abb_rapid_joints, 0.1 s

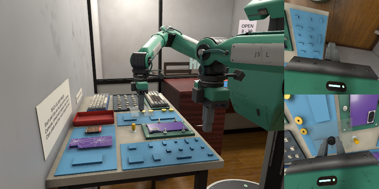R joints 119 26 -119 98 -66 73 -120, 588 -109 80, 0 0 -100, -2 100 0, 22. L joints 124 58 -108 125 110 -89 65, 447 257 137, 1 0 -100, -2 100 0, 0. Torso joints 465. Base. Camera 692 735 377, -12 -95 -27, -99 13 -1
T_ROB_R: MoveAbsJ [118.9,26.3,-119.2,97.8,-65.8,72.6,-120.0], vmax, fine, tool0;
T_ROB_R: g_MoveTo 22.3;
T_ROB_L: MoveAbsJ [123.8,58.3,-108.3,125.1,109.8,-89.1,65.3], vmax, fine, tool0;
T_ROB_L: g_MoveTo 0.0;
Set_torso [464.6];
Set_base [0.0,0.0,0.0];

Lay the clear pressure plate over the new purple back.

T_ROB_R: MoveAbsJ [120.2,24.0,-118.3,102.7,-65.2,70.8,-113.6], vmax, fine, tool0;
T_ROB_R: g_MoveTo 12.5;
T_ROB_L: MoveAbsJ [123.9,58.3,-108.3,125.1,109.8,-89.1,65.2], vmax, fine, tool0;
T_ROB_L: g_MoveTo 0.4;
Set_base [0.2,0.0,0.0];
